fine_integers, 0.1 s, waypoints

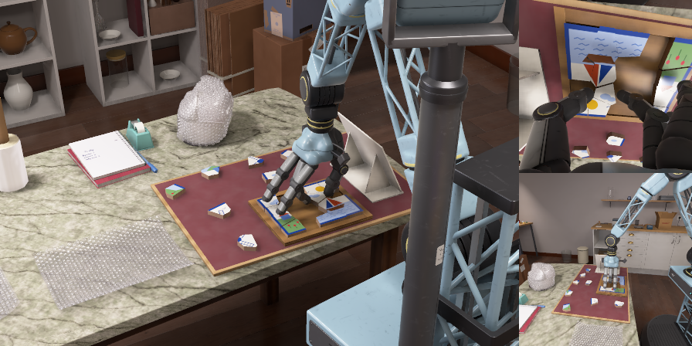R 579 -118 802, 1 1 -100, 8 100 1, 40, tips 0 -33 176, 30 120 161, 0 30 178, -30 121 160. Base. Camera -690 913 1878, 70 -48 -53, -57 -82 -2
57915,-11820,80168,1328,31276,202,3997,0,-3294,17600,3034,11962,16084,0,3033,17848,-3034,12091,15999,0,0,0

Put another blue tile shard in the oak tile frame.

57916,-11817,80166,1328,31276,202,3980,0,-3380,17597,3034,12462,15684,0,3054,17841,-3034,12373,15758,-18,0,6
